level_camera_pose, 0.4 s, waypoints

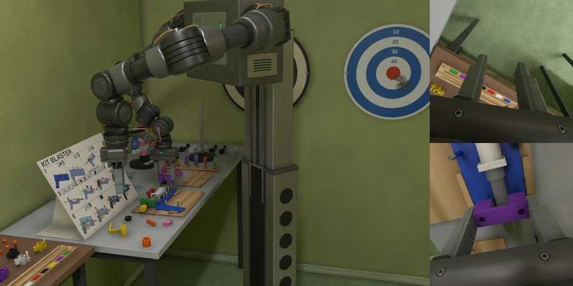R -219 637 1932, 0 100 0, -96 0 29, 59. L -274 455 1295, 0 100 0, 12 0 -99, 35. Base. Camera 716, -1 25 97, 100 3 0
R445659733500600500404500529059 L432614574500600500512500401035 B500500500

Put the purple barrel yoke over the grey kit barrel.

R445662733500600500404500529049
